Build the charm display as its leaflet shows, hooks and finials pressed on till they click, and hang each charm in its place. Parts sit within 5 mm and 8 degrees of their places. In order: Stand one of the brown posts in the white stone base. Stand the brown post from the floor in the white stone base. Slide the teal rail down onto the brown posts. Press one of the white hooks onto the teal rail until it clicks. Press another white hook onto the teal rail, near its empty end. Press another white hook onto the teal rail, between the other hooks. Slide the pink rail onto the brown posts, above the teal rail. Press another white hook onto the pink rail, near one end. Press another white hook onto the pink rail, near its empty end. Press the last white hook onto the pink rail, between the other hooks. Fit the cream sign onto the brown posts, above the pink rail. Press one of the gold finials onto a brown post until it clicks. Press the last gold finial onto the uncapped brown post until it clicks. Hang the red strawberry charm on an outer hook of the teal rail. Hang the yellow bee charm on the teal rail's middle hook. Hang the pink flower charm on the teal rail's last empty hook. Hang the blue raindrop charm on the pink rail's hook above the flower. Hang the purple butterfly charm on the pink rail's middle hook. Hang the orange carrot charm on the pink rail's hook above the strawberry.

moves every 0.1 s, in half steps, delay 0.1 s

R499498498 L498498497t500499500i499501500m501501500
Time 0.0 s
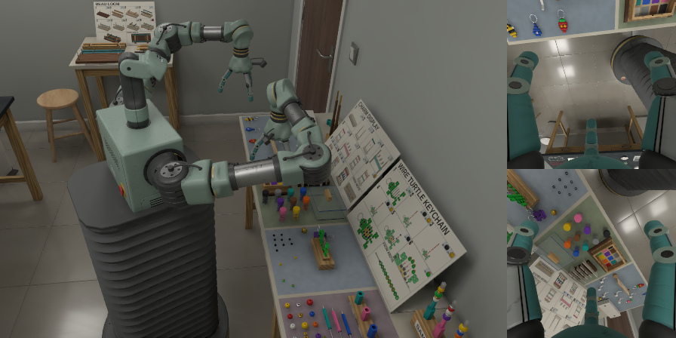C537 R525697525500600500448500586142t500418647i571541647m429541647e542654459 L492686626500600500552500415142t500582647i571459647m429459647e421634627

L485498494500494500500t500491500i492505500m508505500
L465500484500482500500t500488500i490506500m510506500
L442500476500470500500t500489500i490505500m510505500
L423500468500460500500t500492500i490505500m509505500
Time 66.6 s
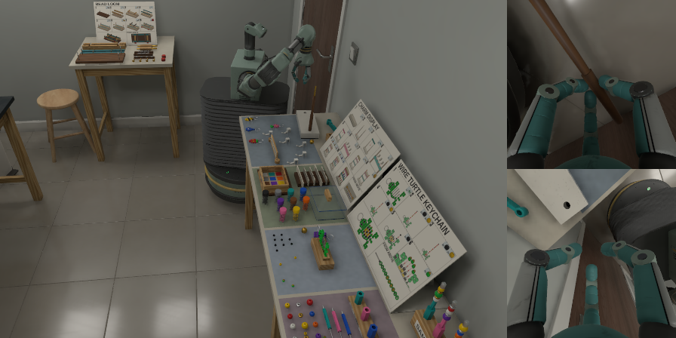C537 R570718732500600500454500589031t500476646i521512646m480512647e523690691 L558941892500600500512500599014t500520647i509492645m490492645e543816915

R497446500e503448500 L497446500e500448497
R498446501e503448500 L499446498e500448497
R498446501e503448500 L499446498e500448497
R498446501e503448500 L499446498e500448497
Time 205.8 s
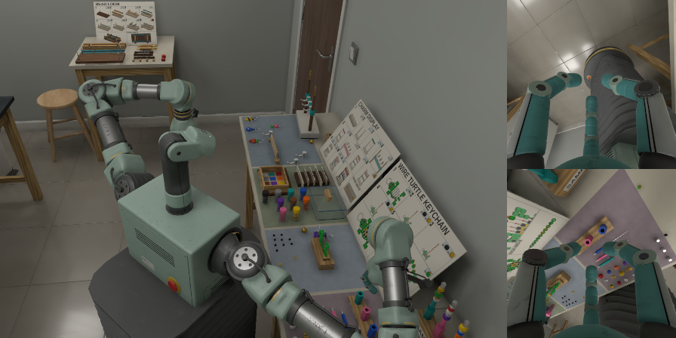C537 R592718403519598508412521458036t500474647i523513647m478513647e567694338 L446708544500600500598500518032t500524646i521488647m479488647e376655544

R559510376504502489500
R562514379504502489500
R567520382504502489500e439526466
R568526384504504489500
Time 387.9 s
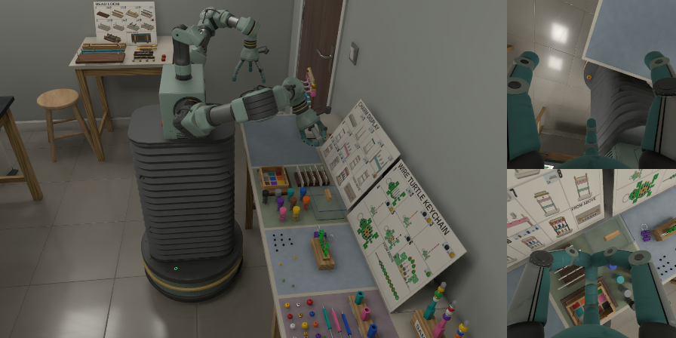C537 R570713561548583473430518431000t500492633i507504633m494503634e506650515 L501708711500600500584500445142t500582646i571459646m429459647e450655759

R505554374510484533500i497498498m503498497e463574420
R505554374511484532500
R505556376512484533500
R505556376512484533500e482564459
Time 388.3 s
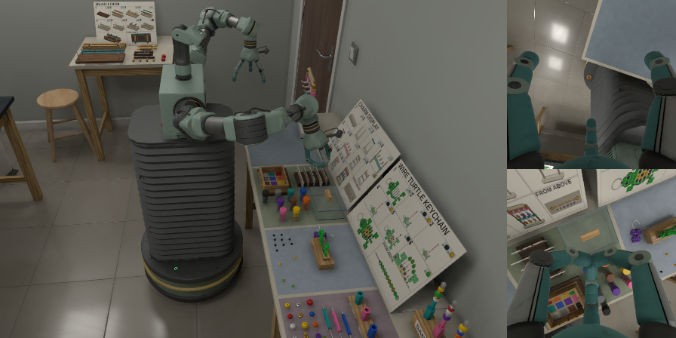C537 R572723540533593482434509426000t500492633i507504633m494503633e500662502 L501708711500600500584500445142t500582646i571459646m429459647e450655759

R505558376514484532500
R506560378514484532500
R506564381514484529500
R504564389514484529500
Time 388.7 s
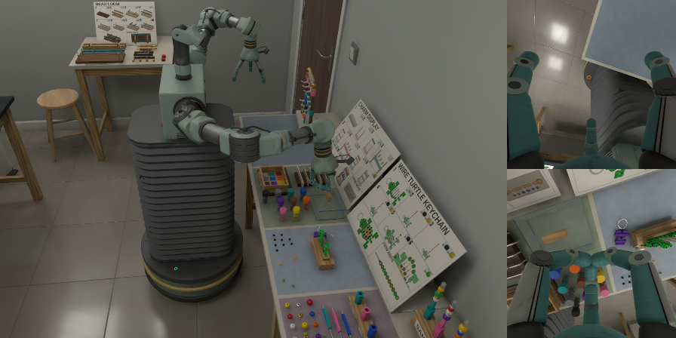C537 R573734519515599492439502421000t500492633i507504633m494503633e499671498 L501708711500600500584500445142t500582646i571459646m429459647e450655759

R502560413512486523500
R502550439509490518500
R500532467504494509500
hold
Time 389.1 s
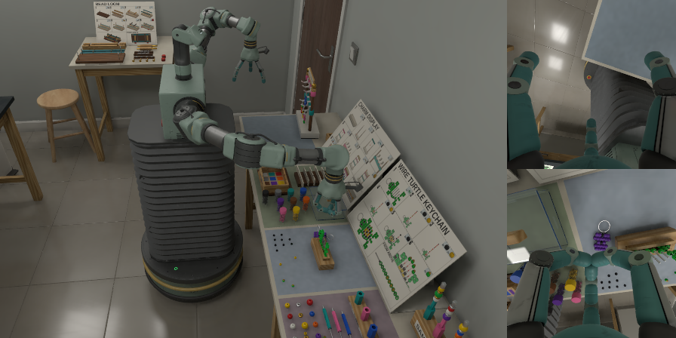C537 R573743506502600499445500417000t500492633i507504633m494503633e502675500 L501708711500600500584500445142t500582646i571459646m429459647e450655759

R498502497500498500500
hold
hold
hold
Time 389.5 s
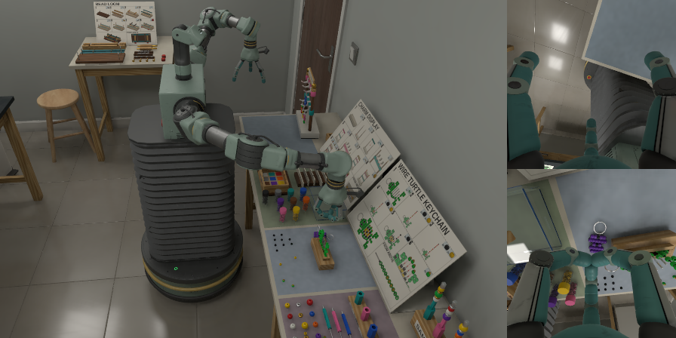C537 R573746504500600500446500416000t500492633i507504633m494503633e503676500 L501708711500600500584500445142t500582646i571459646m429459647e450655759

hold
R497496502
R498496504
hold
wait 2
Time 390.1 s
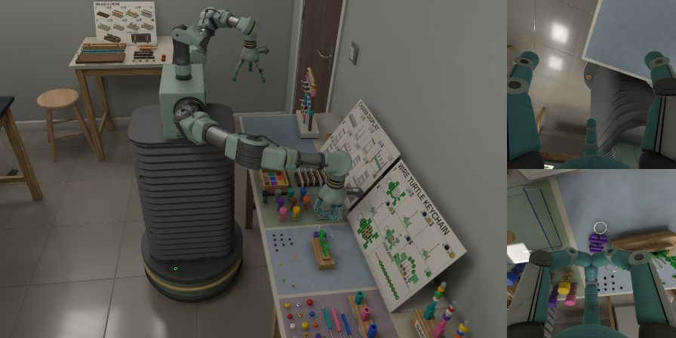C537 R573746504500600500446500416000t500492633i507504633m494503633e503676500 L501708711500600500584500445142t500582646i571459646m429459647e450655759

R493514500t500502498
R490534500
R488550497501500502500
R491556494
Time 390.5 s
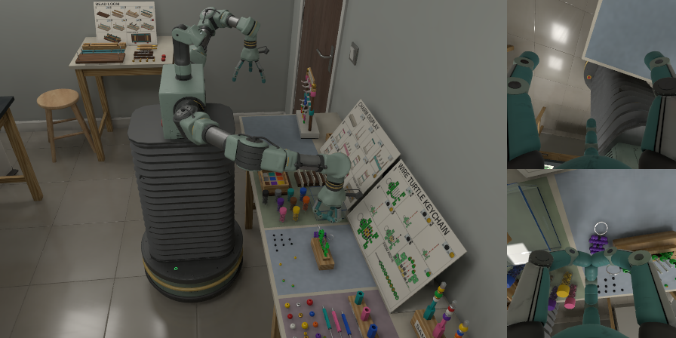C537 R573750504500600500446500416000t500491633i507503633m494503633e503678500 L501708711500600500584500445142t500582646i571459646m429459647e450655759

R492554493i498498498
R492554493
R494550495
R494546495
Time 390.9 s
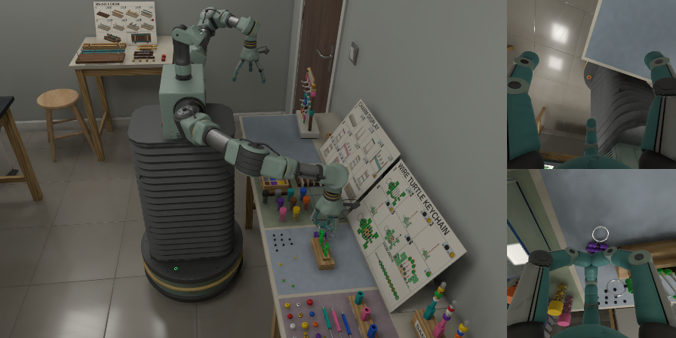C537 R572759503499600500446500416000t500491632i507503633m494503633e504682500 L501708711500600500584500445142t500582646i571459646m429459647e450655759

R495534496i497498498
R496524498
R496512498
hold
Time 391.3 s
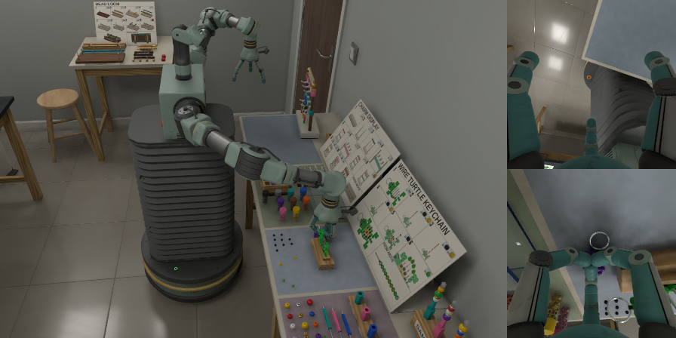C537 R571765502499600500446500416000t500491632i507503632m494503633e504685499 L501708711500600500584500445142t500582646i571459646m429459647e450655759

Rt500502499
Rm503499498
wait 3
R500500500
R507500502
R516500505
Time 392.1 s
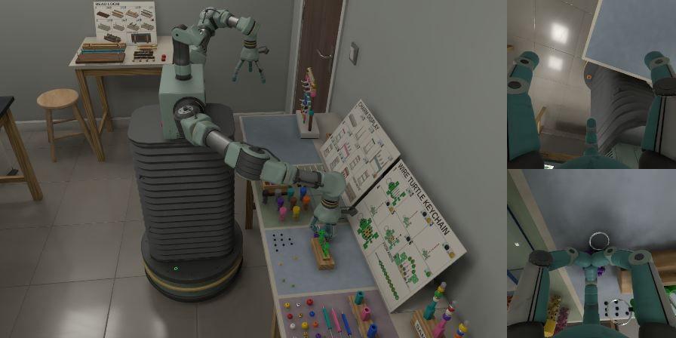C537 R572765502500600500446500416000t500491632i507503632m494503633e504686500 L501708711500600500584500445142t500582646i571459646m429459647e450655759

R524500509
R526500511
R527500510
R527500510
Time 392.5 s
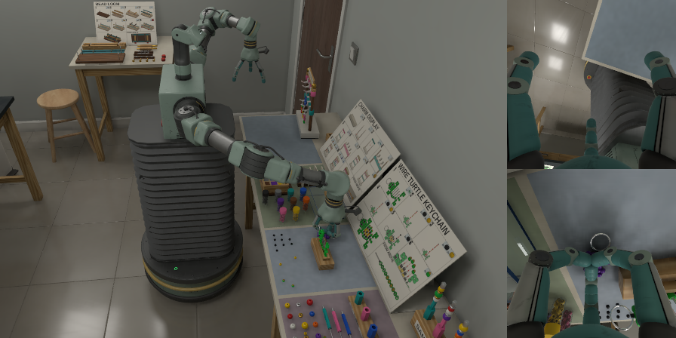C537 R576765504499600500446500416000t500491632i507503632m494503633e508686503 L501708711500600500584500445142t500582646i571459646m429459647e450655759

R527500510
R524500509
R518500507
hold
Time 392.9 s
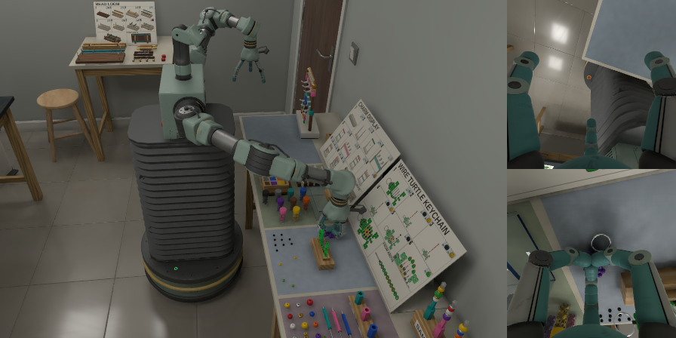C537 R580765505499600500446500416000t500491632i507503632m494503633e512687507 L501708711500600500584500445142t500582646i571459646m429459647e450655759

hold
R498496501
R497484500
R497470500
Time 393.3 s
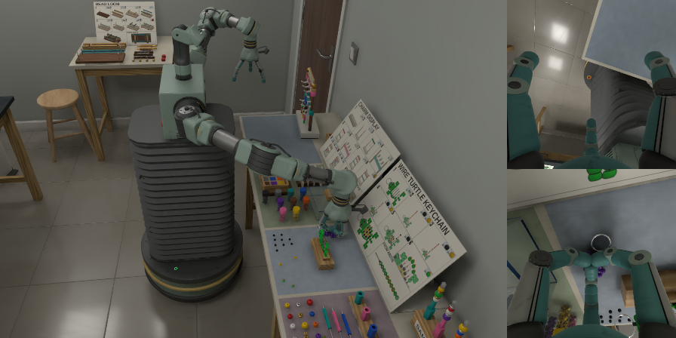C537 R581765505499600500446500416000t500491632i507503632m494503633e513687508 L501708711500600500584500445142t500582646i571459646m429459647e450655759

R497458500
R496454501
R496466501
hold
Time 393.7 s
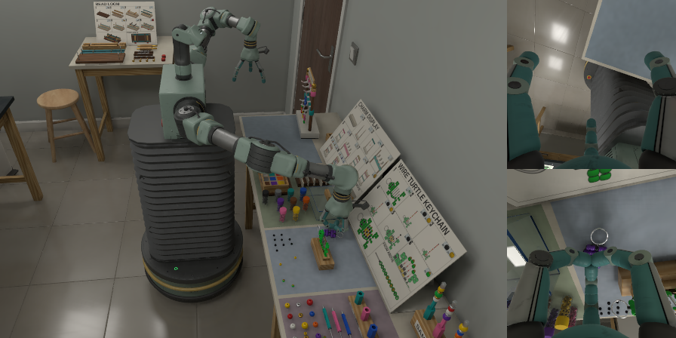C537 R581759505500600500446500416000t500491632i507503632m494503633e512685507 L501708711500600500584500445142t500582646i571459646m429459647e450655759

Ri496498498m504498498
hold
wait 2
R495494504499504498500t500500499i499500498m501500498 Lt500491500i492504500m507504500
R492490503499508498500t500490501i509505501m491506501 Lt500487500i489506500m510506500
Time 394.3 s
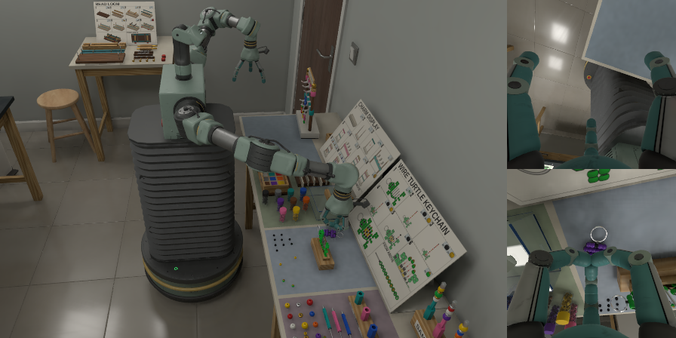C537 R581758505499600500446500416000t500491633i507503633m494503633e512683507 L501708711500600500584500445142t500582646i571459646m429459647e450655759

R490488503499510498500t500482502i519511502m480512501 Lt500489500i490506500m509506500
R488488501500512500500t500477502i521513502m477513502 Lt500492500i491506500m509505500
R486488501500512500500i515509501m484509501 Lt500494500i490506500m509505500
R486488498500512500500 Lt500495500i490505500m509505500
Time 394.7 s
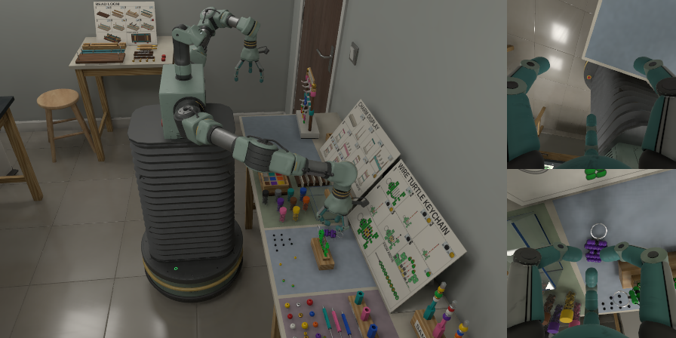C537 R580757505500600500442500418035t500474634i522512634m478513634e511682506 L501708711500600500584500445119t500568647i558467647m441466647e450655759

R486488498500512500500t500498500 Lt500495500i490505500m509505500
R488490497500510500500 Lt500493500i490506500m509505500
R491494494500510500500i499500500m501500500 Lt500492500i490506500m509505500
R492496493500510500500i499500500 Lt500492499i490506496m509506499
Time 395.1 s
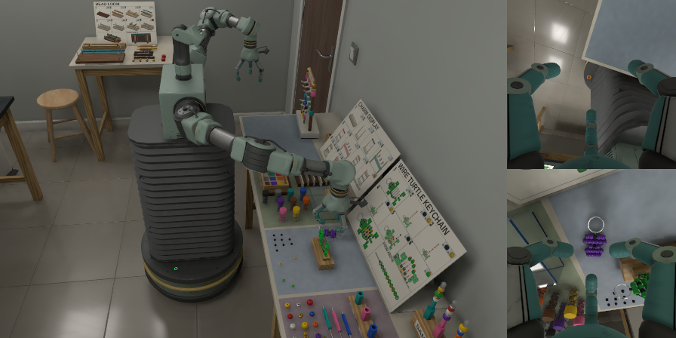C537 R578755505500600500437500423052t500466635i530517635m470517635e509681504 L501708711500600500584500445096t500560647i546474647m452472647e450655759

R496498495 Lt500492500i490506492m510506496
Lt500492500i489506487m510506491
Lt500491499i490506490m511507487
Lt500488493i496502494m510506490
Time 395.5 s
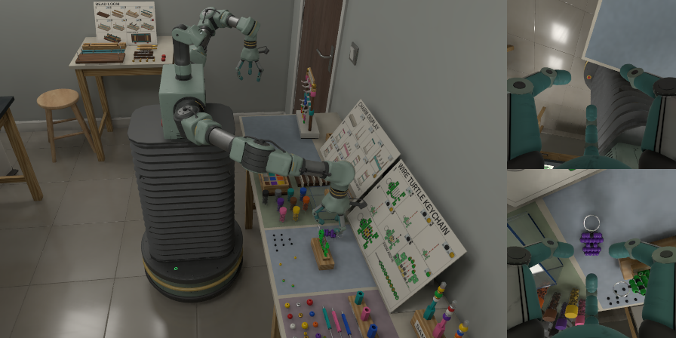C537 R578755504500600500433500426051t500466635i529517635m471517635e508682504 L501708711500600500584500445064t500548647i530483636m467481641e450655759

Lt500488490i497502498m504502495
Lt500488488i497501499m503501498
Lt500491495i498501500m502501499
Lt500498502i496503498m506503498
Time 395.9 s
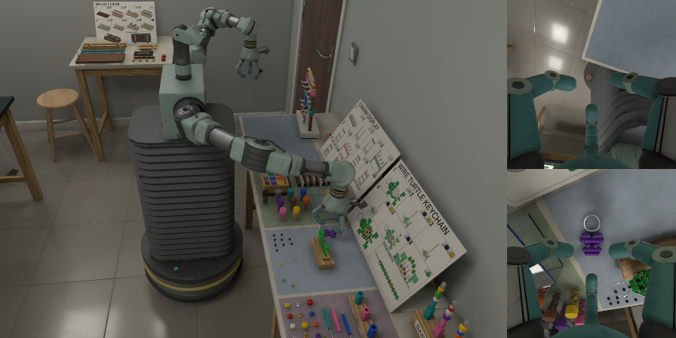C537 R578755504500600500433500426051t500466635i529517635m471517635e508682504 L501708711500600500584500445045t500532635i525485633m474485633e450655759

Lt500506504i499501500m501501500
Lt500501498
Lt500496495i501499501
R496500501 Lt500494495
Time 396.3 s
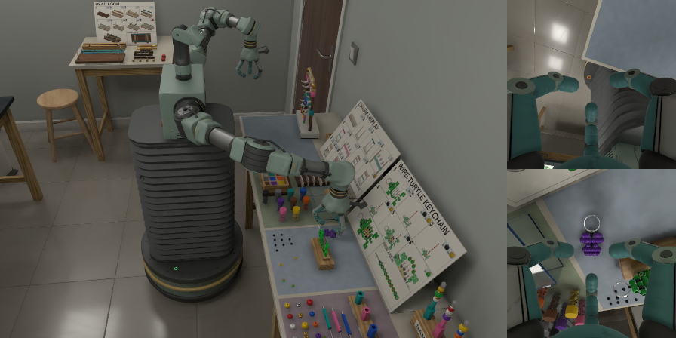C537 R578755504500600500433500425051t500466635i529517635m471517635e508682504 L501708711500600500584500445043t500533636i524487632m476486632e450655759

R496516501 Lt500499499i498501499m502501499
R496534501 Lt500498500i501500500m500499500
R497544500 Li501500500m500499500
R497542500
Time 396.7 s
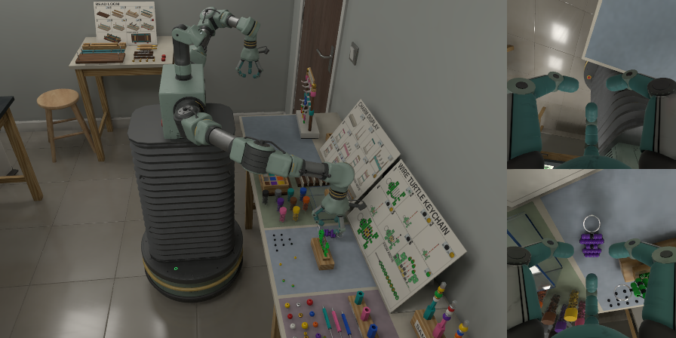C537 R577759504500600500433500426051t500466635i529517635m471517635e509684504 L501708711500600500584500445040t500529633i524487632m477486632e450655759

R498536501 Lm499500500
R497530502
R498522501
R497518500
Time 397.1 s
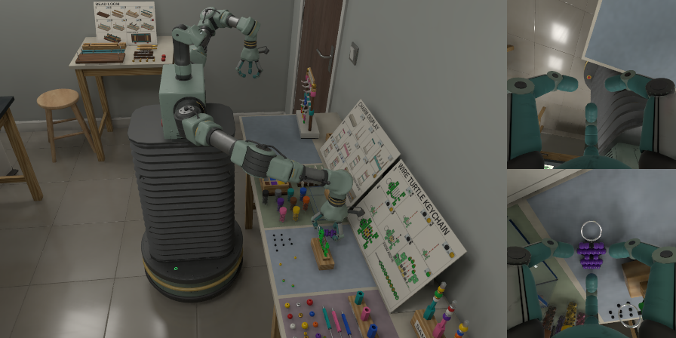C537 R577766504500600500433500425051t500466635i529517635m471517635e509687504 L501708711500600500584500445040t500528633i524486632m476486632e450655759

hold
hold
hold
Ri501500500m499500500
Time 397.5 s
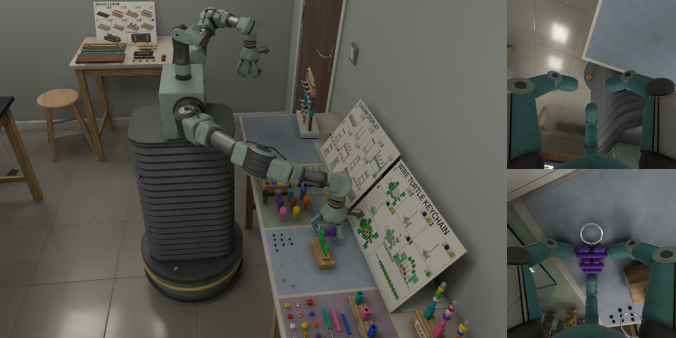C537 R577767504500600500433500426051t500466634i529517634m471517634e510688504 L501708711500600500584500445040t500528633i524486632m476486632e450655759

hold
hold
R497502500
Rt500500501
R497500500m499499501
Ri501500501
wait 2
Rt500505499i496497499m504497499
Rt500505498
hold
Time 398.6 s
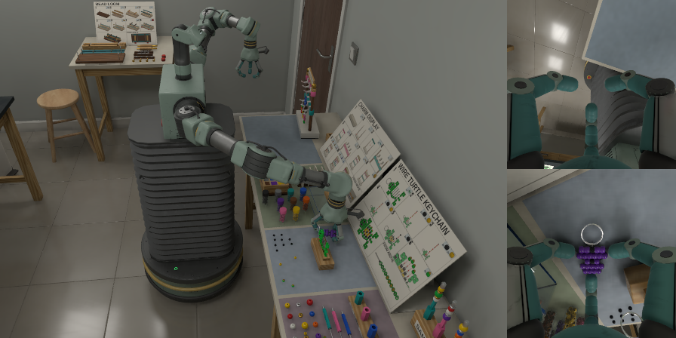C537 R577767504500600500433500425046t500469634i527516634m472515634e510688504 L501708711500600500584500445040t500528633i524486632m476486632e450655759

Ri495498499m505498499
Rt500497501i497499499m503499499
Rt500499500i495497497m505497497
Rt500501500
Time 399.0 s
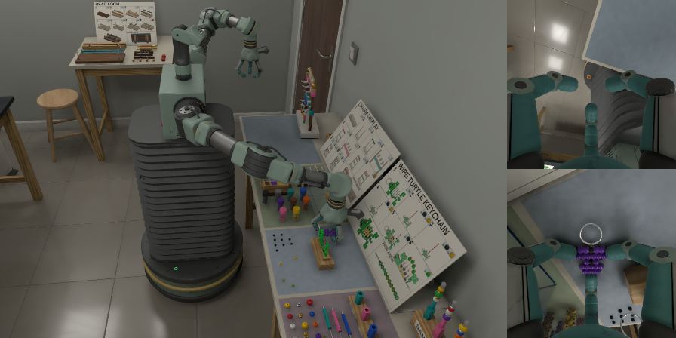C537 R577767504500600500433500425042t500469633i524514632m476514632e510688504 L501708711500600500584500445040t500528633i524486632m476486632e450655759

Rt500503498i496497498m504498498
Rm503499499
hold
Rm502498500
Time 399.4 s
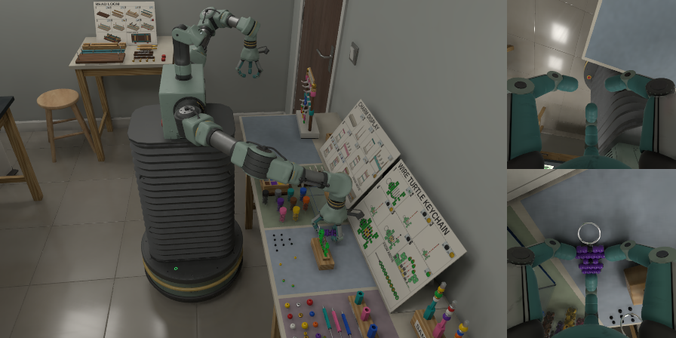C537 R577767504500600500433500425040t500470632i524514632m477513631e509688504 L501708711500600500584500445040t500528633i524486632m476486632e450655759

hold
hold
R498492501
R498484501i497497499
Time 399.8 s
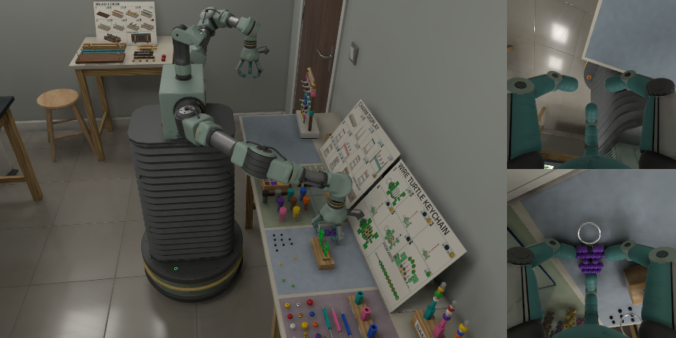C537 R577767504500600500433500425040t500470632i524514632m476513632e509688504 L501708711500600500584500445040t500528633i524486632m476486632e450655759

R498472501
R498462501
R504452505
R509444508
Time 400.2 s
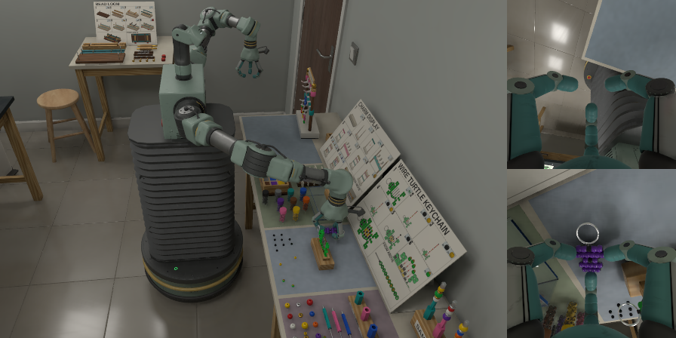C537 R578762504500600500433500426039t500470632i523513632m477513632e509685504 L501708711500600500584500445040t500528633i524486632m476486632e450655759

R513426510
R508410507t500503498i499497499m502498498
R496394501
R486388495
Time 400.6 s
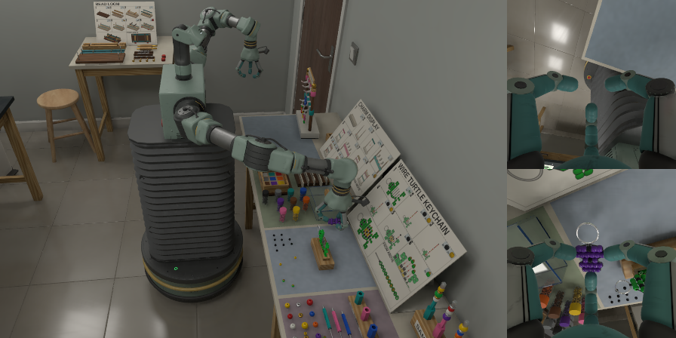C537 R579749505500600500433500425039t500470632i524512632m477512632e509679505 L501708711500600500584500445040t500528633i524486632m476486632e450655759

R482398493
R486416495
R492448499t500503499m501497500
R497474500
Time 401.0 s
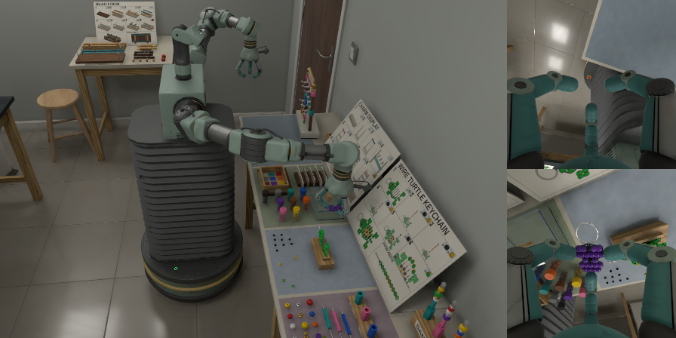C537 R577734504500600500433500425040t500470632i524512632m477512632e506672504 L501708711500600500584500445040t500528633i524486632m476486632e450655759

hold
R497496500
hold
hold
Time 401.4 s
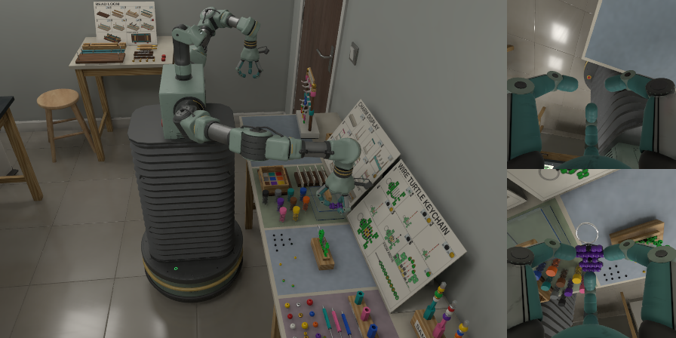C537 R577733504500600500433500425040t500470632i524512632m476511632e506671504 L501708711500600500584500445040t500528633i524486632m476486632e450655759

B498502505
B490509518
B480519536
B470528553
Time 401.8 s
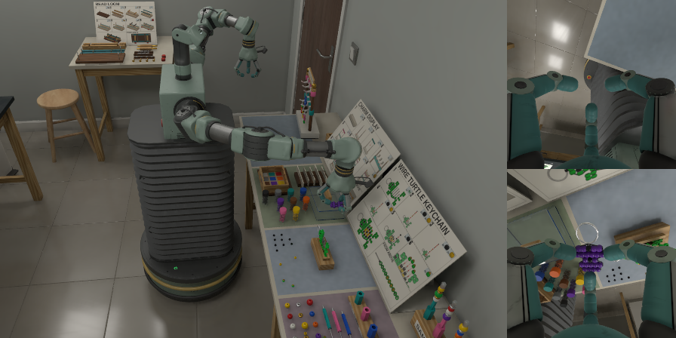C537 R579735509499600501436500424040t500470632i524512632m476511632e507671507 L497708714499600501585501448040t500528633i524486632m476486632e446655761

B465532563
B464533564
B468530557
R506508491500500500500 B476523544
